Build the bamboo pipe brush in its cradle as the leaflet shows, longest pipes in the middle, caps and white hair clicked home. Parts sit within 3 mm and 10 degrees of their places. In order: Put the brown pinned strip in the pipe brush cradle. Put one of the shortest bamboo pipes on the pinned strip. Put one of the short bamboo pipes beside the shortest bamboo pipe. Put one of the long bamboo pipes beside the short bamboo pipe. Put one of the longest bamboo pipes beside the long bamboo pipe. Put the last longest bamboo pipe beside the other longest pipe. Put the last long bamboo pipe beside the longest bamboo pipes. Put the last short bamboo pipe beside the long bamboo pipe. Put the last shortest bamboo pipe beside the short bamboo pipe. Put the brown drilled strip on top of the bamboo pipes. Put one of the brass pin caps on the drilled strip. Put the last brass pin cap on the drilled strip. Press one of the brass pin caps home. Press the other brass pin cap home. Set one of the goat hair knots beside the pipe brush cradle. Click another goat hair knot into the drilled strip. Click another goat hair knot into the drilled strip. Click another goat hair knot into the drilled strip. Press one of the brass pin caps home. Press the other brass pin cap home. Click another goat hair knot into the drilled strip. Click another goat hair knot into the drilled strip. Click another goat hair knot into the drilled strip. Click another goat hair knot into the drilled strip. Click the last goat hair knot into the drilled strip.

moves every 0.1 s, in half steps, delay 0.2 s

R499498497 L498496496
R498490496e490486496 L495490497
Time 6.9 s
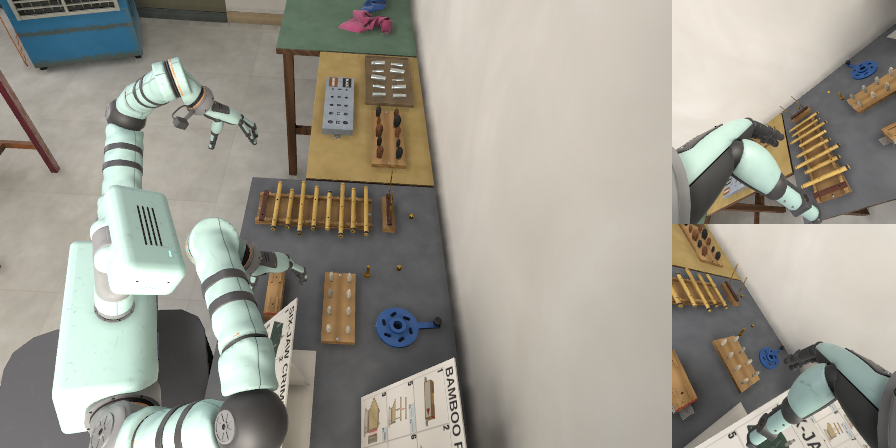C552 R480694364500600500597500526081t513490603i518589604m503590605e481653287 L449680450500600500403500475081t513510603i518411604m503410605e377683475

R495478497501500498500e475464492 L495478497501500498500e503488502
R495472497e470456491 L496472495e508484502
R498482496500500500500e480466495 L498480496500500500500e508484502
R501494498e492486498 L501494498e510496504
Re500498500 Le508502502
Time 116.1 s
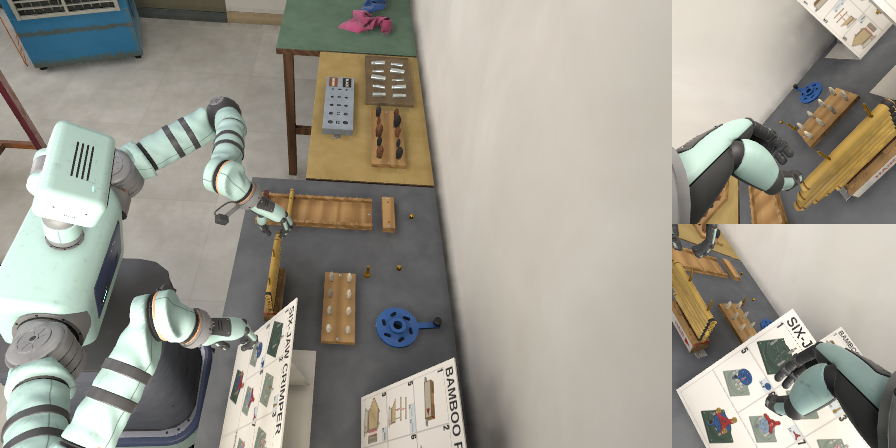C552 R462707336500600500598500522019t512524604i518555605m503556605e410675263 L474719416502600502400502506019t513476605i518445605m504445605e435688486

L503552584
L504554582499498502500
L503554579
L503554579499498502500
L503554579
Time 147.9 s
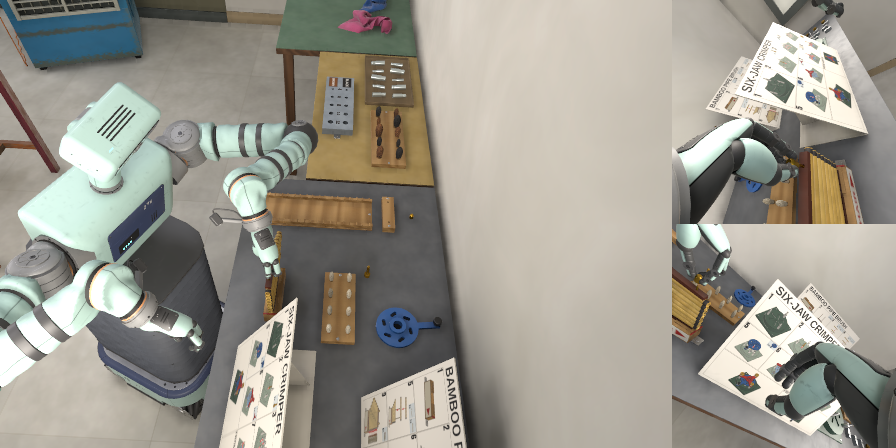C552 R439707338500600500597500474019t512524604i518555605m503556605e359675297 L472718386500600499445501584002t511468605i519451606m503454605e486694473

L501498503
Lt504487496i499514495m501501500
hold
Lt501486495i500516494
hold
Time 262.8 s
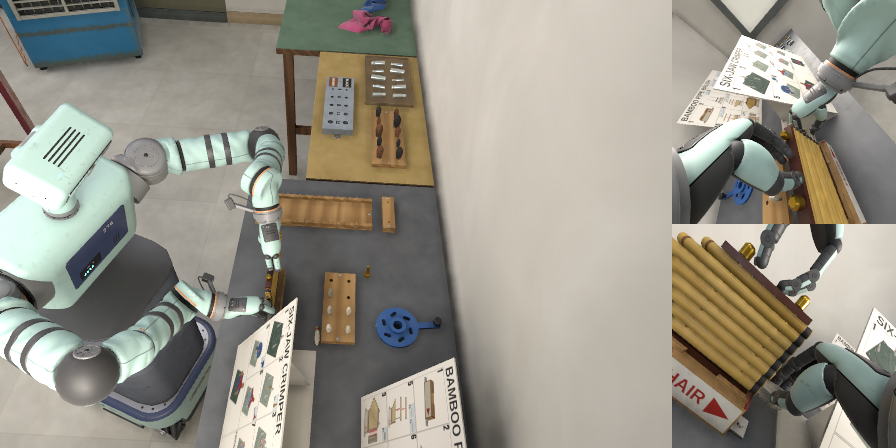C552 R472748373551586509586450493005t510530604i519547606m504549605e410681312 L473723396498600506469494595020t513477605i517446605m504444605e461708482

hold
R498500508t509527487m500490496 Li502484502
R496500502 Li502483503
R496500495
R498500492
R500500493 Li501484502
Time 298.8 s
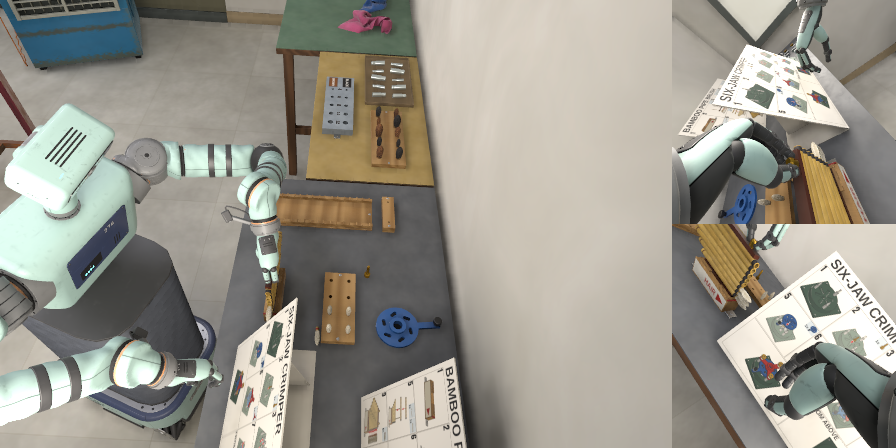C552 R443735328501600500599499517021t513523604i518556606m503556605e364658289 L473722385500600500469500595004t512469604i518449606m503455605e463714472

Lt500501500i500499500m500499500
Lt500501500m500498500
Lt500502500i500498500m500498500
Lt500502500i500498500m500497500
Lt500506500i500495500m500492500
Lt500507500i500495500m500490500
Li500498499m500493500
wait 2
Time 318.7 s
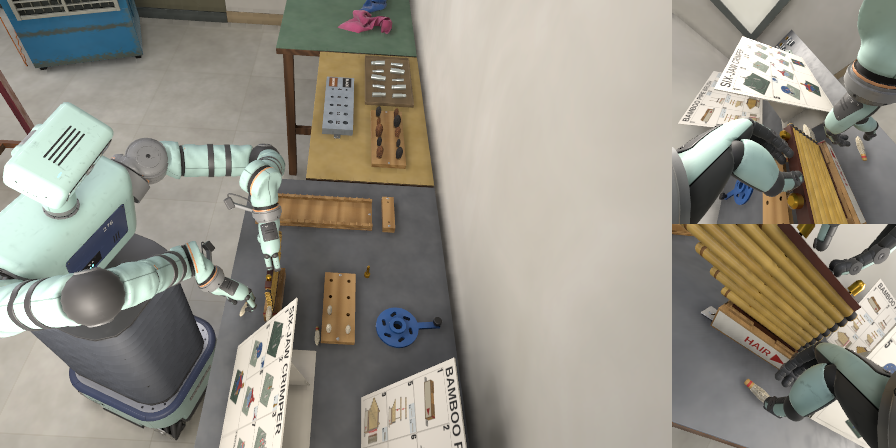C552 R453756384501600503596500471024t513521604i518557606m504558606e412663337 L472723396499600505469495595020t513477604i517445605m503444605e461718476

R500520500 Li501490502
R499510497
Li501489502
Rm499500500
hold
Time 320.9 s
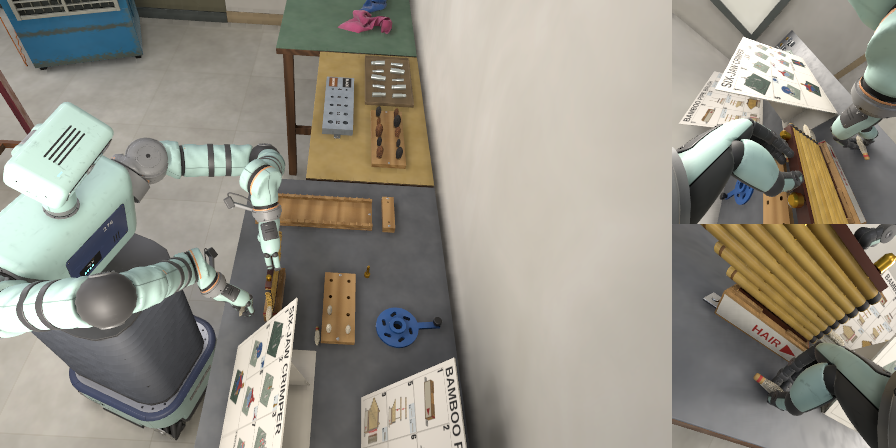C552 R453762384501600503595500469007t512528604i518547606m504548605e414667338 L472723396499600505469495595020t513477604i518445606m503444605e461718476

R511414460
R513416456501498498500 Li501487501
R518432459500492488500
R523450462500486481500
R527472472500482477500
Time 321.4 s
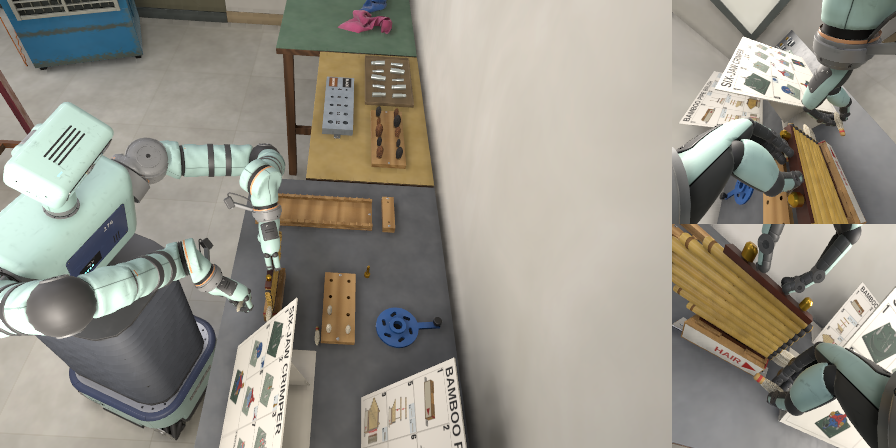C552 R455743377502600504595500469006t512528604i518547606m504547605e403655327 L472723396499600505469495595020t513477604i518444606m503444605e461718476

R526492481500480474500 Li501487502
R525500482501480472500
R525502482502480473500e501534461
R527512486500482477500
R532522489500484481500
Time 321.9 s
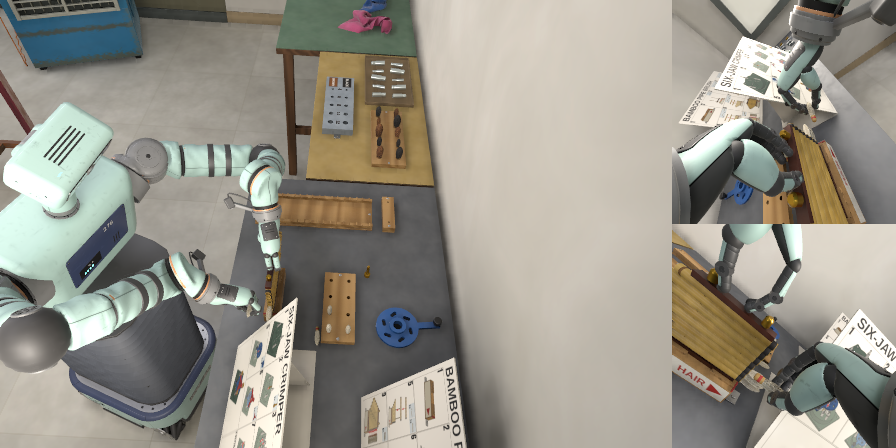C552 R463734369523597505596478486006t512528604i518547606m504547605e399658314 L473723396499600505469495595021t513477604i518444605m503444605e461718477

R531526495503492488500
R522526499
R512516500501500498500
hold
hold
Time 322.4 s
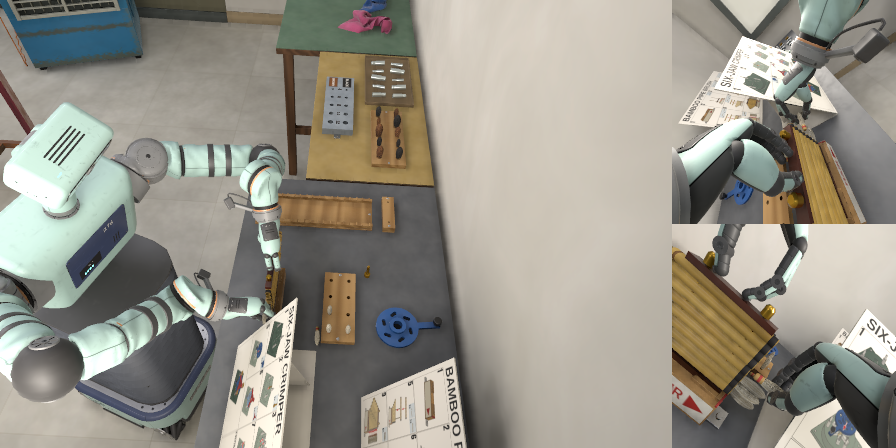C552 R471739367536593509593465496006t512528604i518547606m504547605e402668309 L473723396499600505469495595020t513477604i518444605m503444605e461718477

hold
hold
hold
R499500497
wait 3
R503500502
R504500505
R503500507
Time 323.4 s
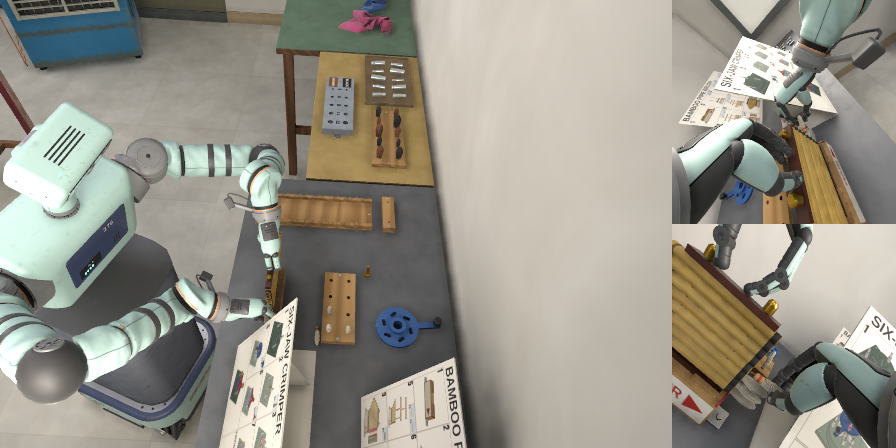C552 R472741367536593509593464496006t512528604i518547606m504547605e403669309 L472723396499600505469495595020t513477604i518444605m503444605e461718477

R501498505 Li501487502
R500498504 Li501487502
R499498506500502500500 Li501487503
R498500508500506500500
R496500510498508499500
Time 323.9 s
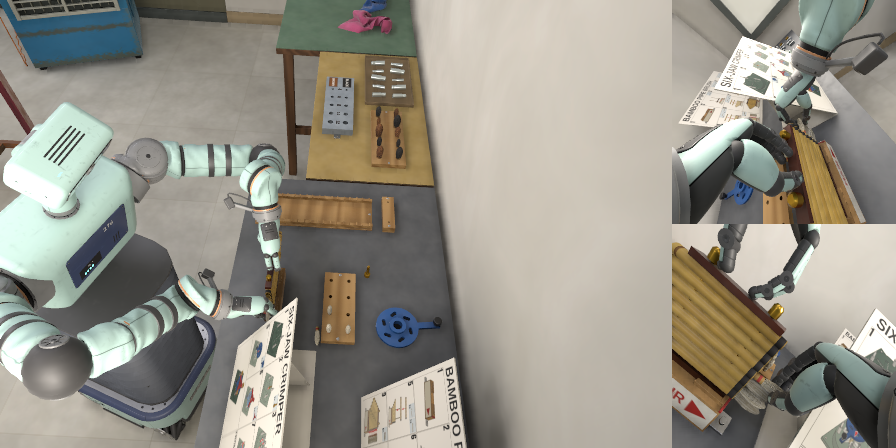C552 R473741369536593509593464496006t512528604i518547606m504547605e404669310 L472723396499600505469495595020t513477604i518444605m503444605e461718477

R497498505498506499500
Li501486501
hold
Rt503513496m500497499
R500500500t503516494i499488495m500496498
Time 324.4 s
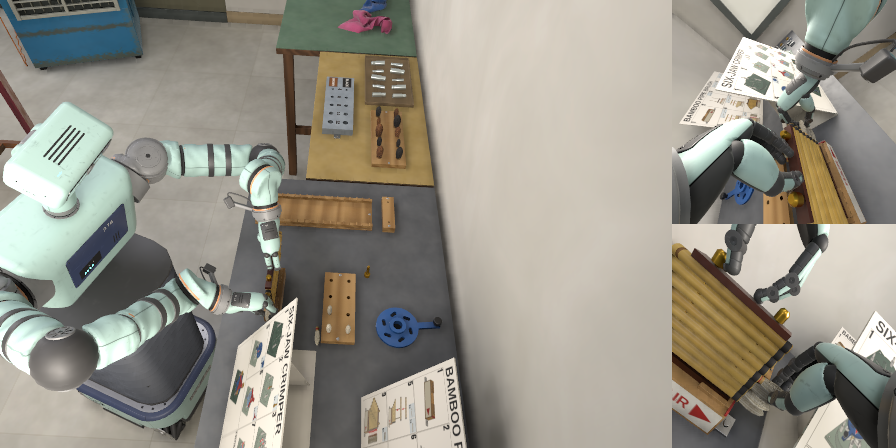C552 R472741371537593507593464492006t512528604i518547606m504547605e406669313 L472723396499600505469495595020t513477604i518444606m503444605e461718477

R499500502502504501500t504525489i499482492m500493497 Li501486501
R499498502502506501500t505529486i499479490m500492496
R500498504500504500500m501491496
R499498506i499478489m501492496
R500498507500502500500e505494515
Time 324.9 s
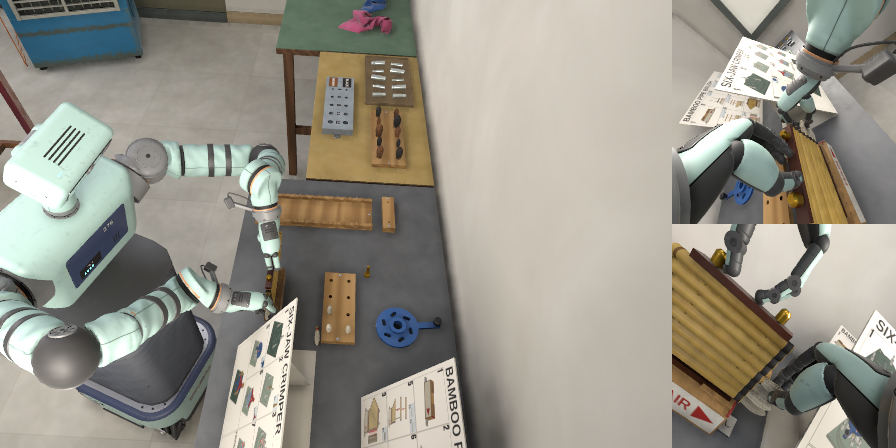C552 R472741371537593506593464489005t512529604i517547606m503547605e406669314 L472723396499600505469495595021t513477604i518444606m503444605e461718477

R501500510
R499498513
R498498515
R498498515 Li502484502
hold
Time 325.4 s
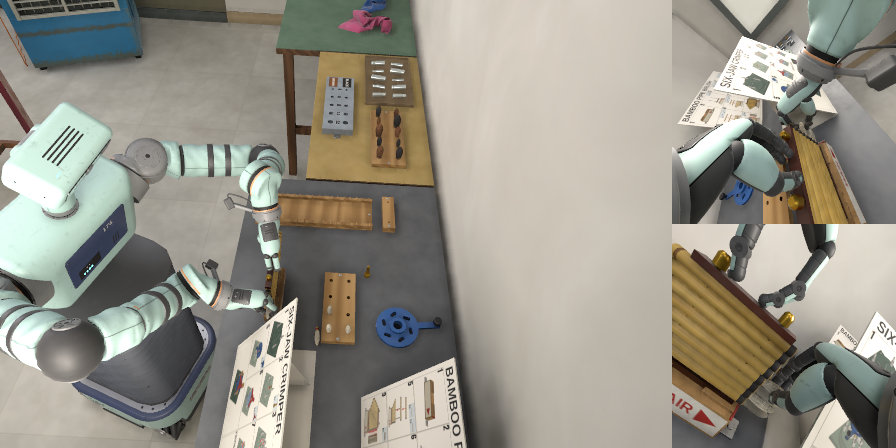C552 R472741373537593505592464488005t511530604i519547606m503548605e407668317 L472723396499600505469494595020t513477604i517446605m503444605e461718477

Li502483502
Rm501490495 Li502483502
hold
hold
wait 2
Rt508528487 Li501487501
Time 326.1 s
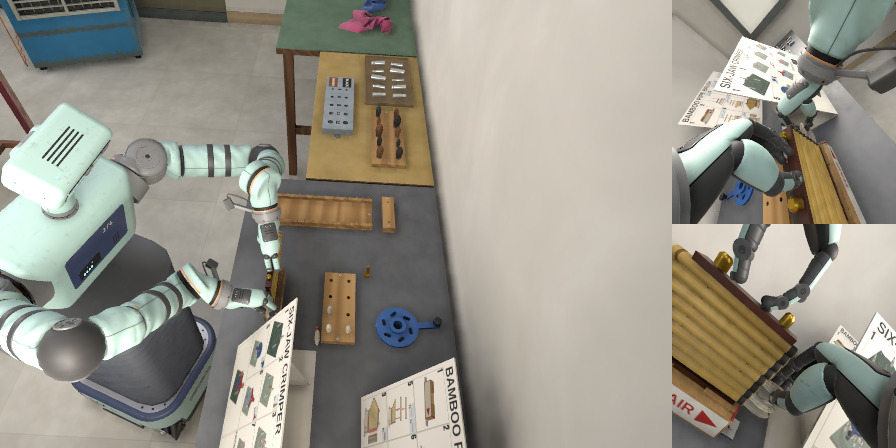C552 R472741373537593505592464488005t511530604i519547606m504548605e408668318 L472723395499600505469495595021t513477604i518442605m503444605e461718477

hold
Li500489501
Li500490502
Li500491502
R498498511 Li500492502
R499498502
R499498495 Li500493501
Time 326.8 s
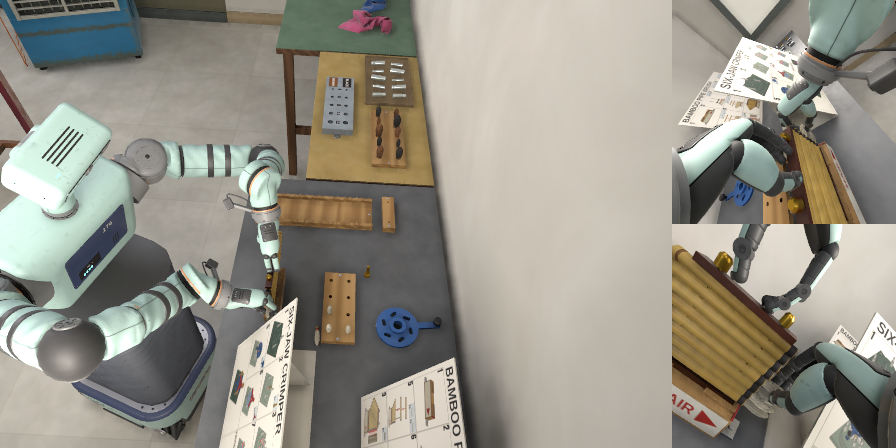C552 R472741373537593505592464488005t511529604i519547606m504548605e408668318 L472723395499600505469495595022t513477604i518440606m503444605e461718477

R500498493500496500500 Li500494501
R501498491 Li500496501
Li500498501
Li500499500
Li500501500
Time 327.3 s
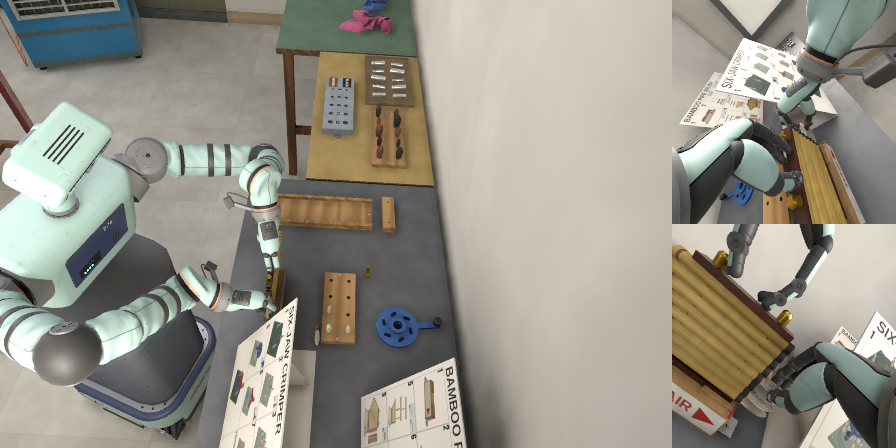C552 R472741372537593506593464490005t514529604i519547606m504547605e407669315 L472723396499600504469496595024t513477604i518438606m503444605e461718477

Li499501500
Li499502500
Li499503500e501476517
Li499504500e500442535
Li500504500e495428539
R499498495500500500500 Li500505500e491426534
Le489426526
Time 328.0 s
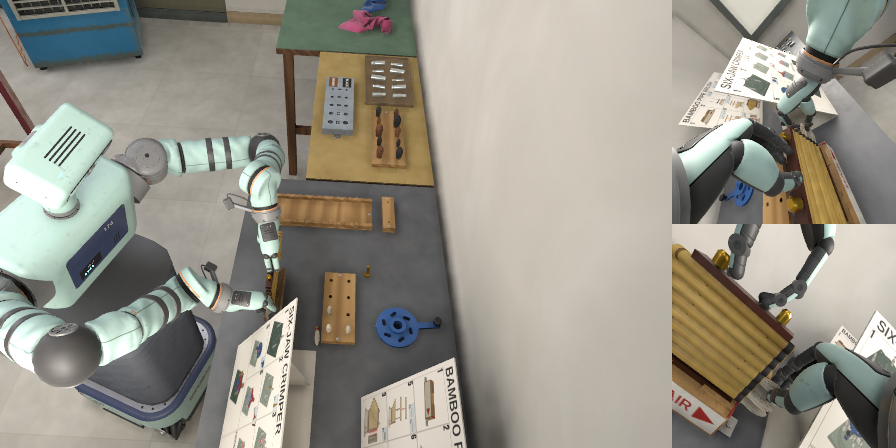C552 R472741372537593507593464490005t514529604i519547606m504547605e407669315 L472723395499600505469495595023t513477604i518440606m503444605e461712480

Li499505500e487430520
Le485430512
Li499504499e485436509
hold
Li500503500
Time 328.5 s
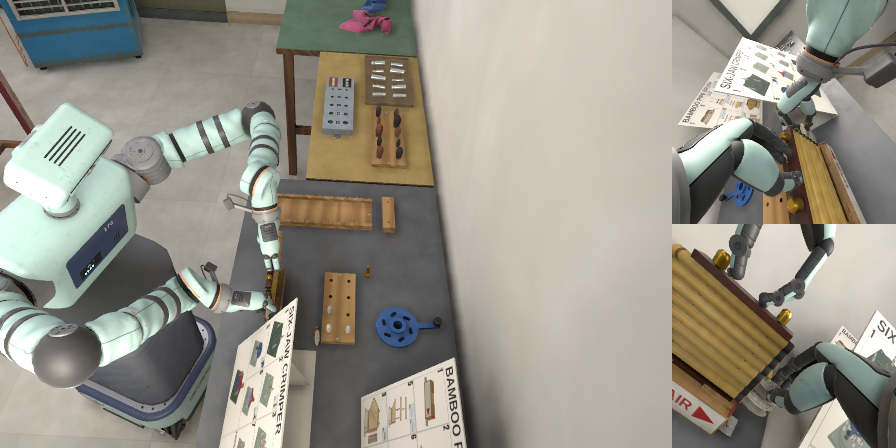C552 R472741372537593507593464490005t515529604i519547606m504547605e406669315 L472723395499600505469495595021t513477604i517444606m503444605e458691487

hold
Li500500501
Li500498501
Li500496501
Li501494501
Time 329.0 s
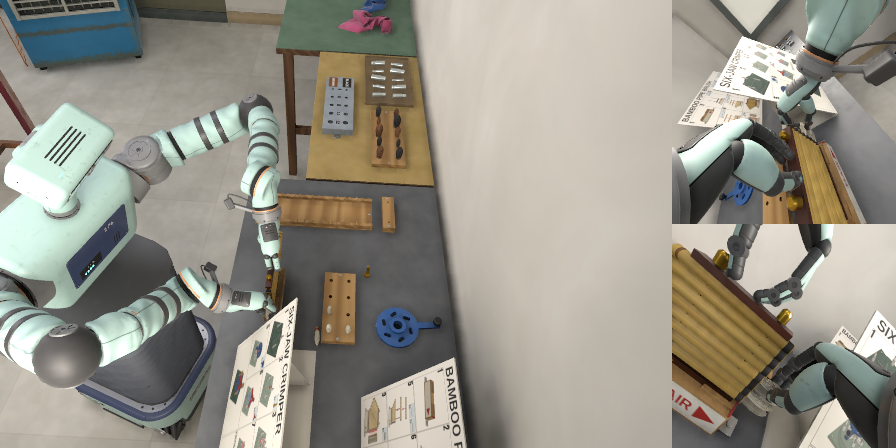C552 R472741372537593507593464490005t515529604i519547606m504547605e406669315 L472723396499600505469495595018t513477604i517449604m503444605e457686488

Li501493502
Rt502518493i498486494m500495497 Li501492502
Rt500503499i500498499m500499499
Rt500499500i500501500m500501500 Li501491502
Rt500499500i499502500m500502500 Li501490502
Rt500499500i499502500m500502500 Li501489503
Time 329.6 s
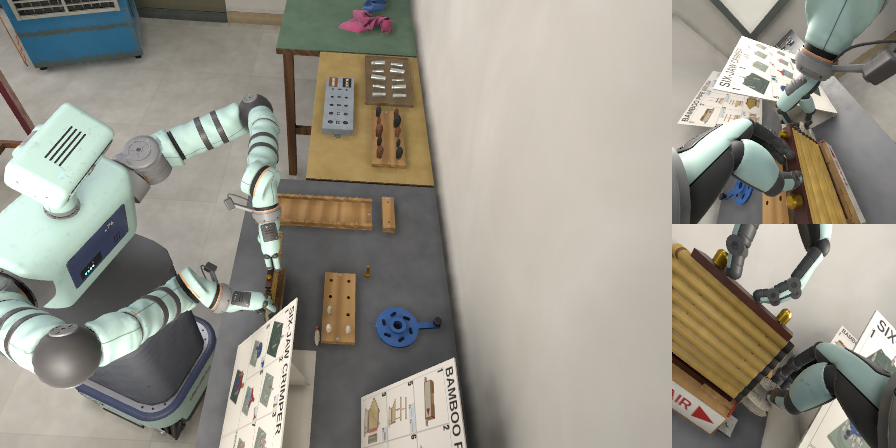C552 R472741371537593507593464490006t515528604i521547606m504547605e406669314 L473723396499600505469494595018t513477604i518448604m503444605e457686488

Rt500498500i499502500m500503500 Li500488503
Rt499494499i499509499m500507500
Ri499507499 Li501487503
Rt498497500
R500498500t499500500 Li501486502
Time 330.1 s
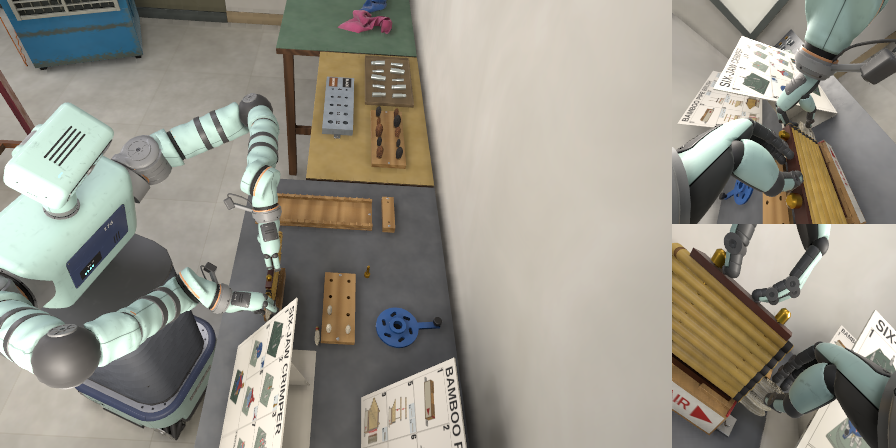C552 R472741371537593506593464490014t515525605i519551606m504552605e406669314 L472723396499600505469494595019t513477604i517448604m503444605e457686488

R497490498 L498502499i501485502
R489472495 L498482499i501484502
R474456489 L507464497500498504500i501486502
R451448472t499500500e455460470 L524462496491490511500i500501500
R435454453499500502500i499499500e439462453 L536476494485484517500i499509499
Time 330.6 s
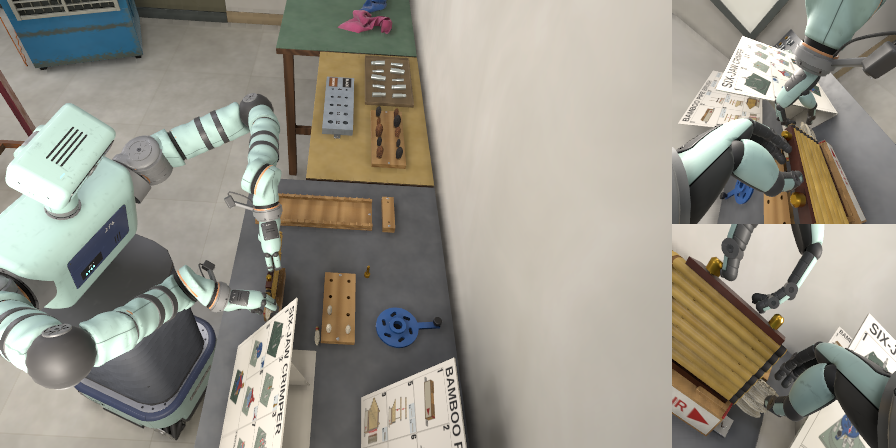C552 R471739371537593507593464490021t513522604i518557605m504556605e405667314 L473722396498600506469494595024t513477604i518437606m503444605e457685488

R431470437498498503500e430476438 L546494493482482522500i499511498
R435488425496494510500e422490431 L552506492481482523500
R447502418495488520500e417498433 L555512491481482523500
R458510416492482525500e419498445 L554514493479480522500i500501500
R467514416489480529500e428496461 L553512495480480521500
